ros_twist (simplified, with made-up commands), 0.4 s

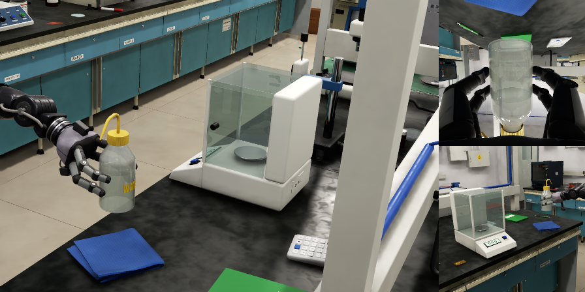R 41 -909 988, -8 -93 -35, 100 -8 -1, 68, tips 19 -43 147, 18 40 146, -18 40 146, -18 -42 147. Camera -945 -1608 1573, 83 40 -39, 46 -89 7

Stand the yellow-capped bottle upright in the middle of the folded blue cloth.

twist: {linear: {x: 0.000, y: 0.000, z: -0.102}, angular: {x: 0.00, y: 0.00, z: 0.00}}
gripper: {position: 0.053}
thumb: {thumb_x: 0.000, thumb_y: 0.000, thumb_z: 0.000}
index: {index_x: 0.000, index_y: 0.000, index_z: 0.000}
middle: {middle_x: 0.000, middle_y: 0.000, middle_z: 0.000}
ring: {ring_x: 0.000, ring_y: 0.000, ring_z: 0.000}
